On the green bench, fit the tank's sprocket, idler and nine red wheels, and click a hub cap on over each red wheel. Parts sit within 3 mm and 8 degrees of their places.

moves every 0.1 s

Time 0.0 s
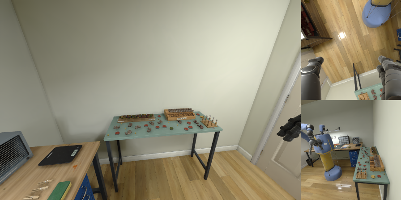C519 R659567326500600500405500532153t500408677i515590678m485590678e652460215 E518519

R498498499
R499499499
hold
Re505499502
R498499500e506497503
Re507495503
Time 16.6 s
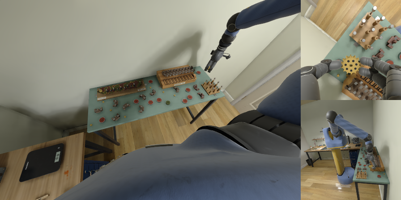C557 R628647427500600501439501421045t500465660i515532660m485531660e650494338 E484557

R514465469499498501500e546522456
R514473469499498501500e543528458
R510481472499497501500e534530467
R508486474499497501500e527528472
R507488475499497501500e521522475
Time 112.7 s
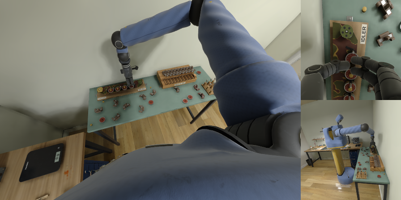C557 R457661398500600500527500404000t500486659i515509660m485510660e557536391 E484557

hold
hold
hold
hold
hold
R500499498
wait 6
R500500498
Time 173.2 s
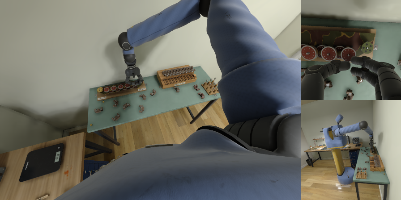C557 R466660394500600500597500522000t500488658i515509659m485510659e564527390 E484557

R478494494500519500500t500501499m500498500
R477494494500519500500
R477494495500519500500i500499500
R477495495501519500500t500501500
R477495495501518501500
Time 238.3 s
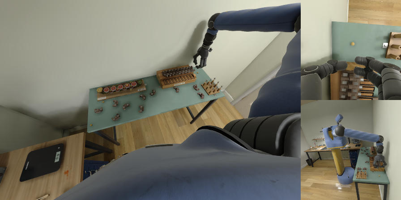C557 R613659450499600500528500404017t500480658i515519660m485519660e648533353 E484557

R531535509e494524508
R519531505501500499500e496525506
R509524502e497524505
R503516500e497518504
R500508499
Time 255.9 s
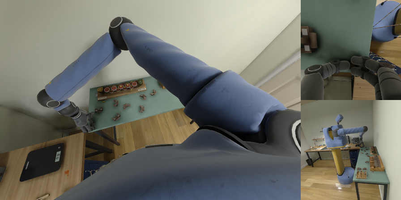C557 R390681312500600500527500404001t500486658i515509660m485510660e472550366 E484557

hold
R500500499t500501500i500499500m500499500
R500499499m500499501
R500497499
R501495500
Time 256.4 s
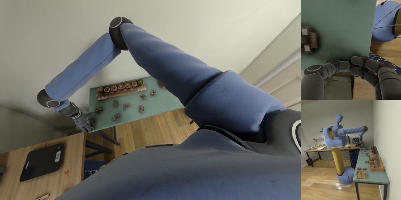C557 R390681312501600500527500404002t500486658i515510659m485510659e472550365 E484557

R502487504
R503479511t500502500
R506476525
R510478537
R512479546i500498500m500498499
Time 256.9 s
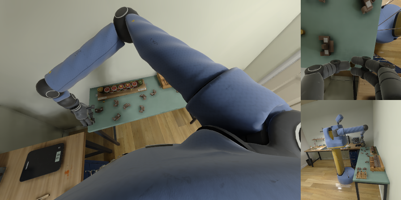C557 R393672323500600500528500404001t500487658i515510659m485510660e480543370 E484557

R512481549
R513484550e527484514
R513485550t500502499
R512486549
R512487550
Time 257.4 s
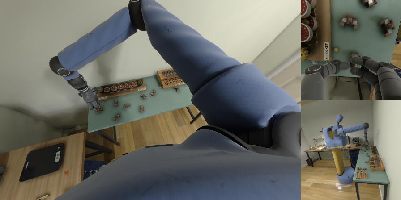C557 R399663349500600499528499404000t500487659i515509660m485510660e495534378 E484557

R512488551
R512490550501500500500e521490508
R512493547e516494506
R510496544e513498505
R508499536e511499504
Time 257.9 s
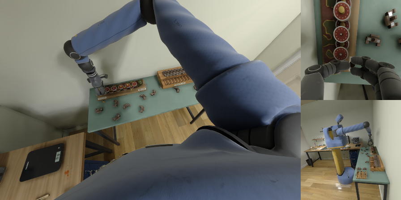C557 R406659376500600500528500404000t500487658i515509660m485510660e505531382 E484557

R506502524
R503504513
R501505505
hold
hold
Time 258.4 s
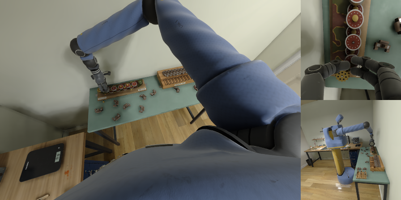C557 R408661384500600500528500404000t500487658i515509660m485510660e507531382 E484557

hold
hold
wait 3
R498499499
hold
R499499498
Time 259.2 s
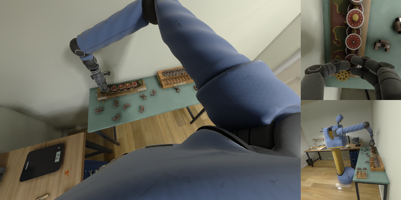C557 R407661384500600500528500404000t500487658i515509660m485510660e507531382 E484557

hold
hold
R500501499
R499504499
R499505499
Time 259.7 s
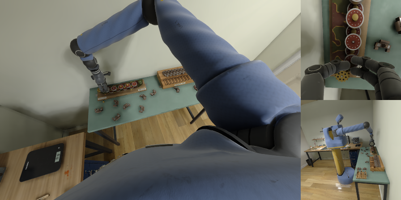C557 R407662384500600500528500404000t500487658i515509660m485510660e507532382 E484557

R499504499
R500504499
R500503498
hold
R499500499
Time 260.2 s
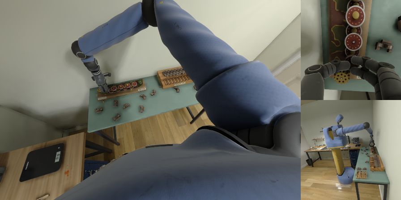C557 R408664384500600500528500404000t500487658i515509660m485509659e506533382 E484557

hold
hold
hold
R500499498t500500499i500501499m500501500
Rt500497500i500505500m500505501
R499498499t500495500i500507500m500507500
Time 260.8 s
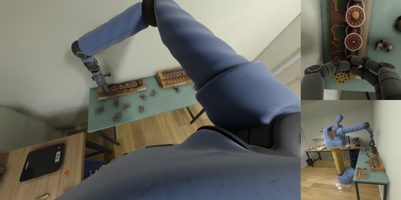C557 R408664384500600500528500404003t500486658i515511659m485511660e506533382 E484557

R499495499i500507501m500507501
R500491498m500504500
R501491496i500502500
R501492494
R502495491
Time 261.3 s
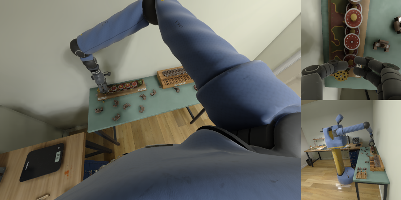C557 R408661382500600500528500404013t500482658i515517660m485517660e507531382 E484557

R502498488
R502502490
R501505495
R500510498
R499514498
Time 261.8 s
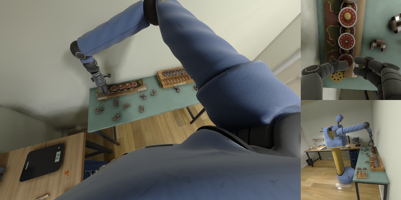C557 R409663379500600501527500404012t500483656i515517660m485517660e508533383 E484557

R500520498t500499502
R500524497t500498505
R500523495t500497508
Rt500496511
Rt500495512
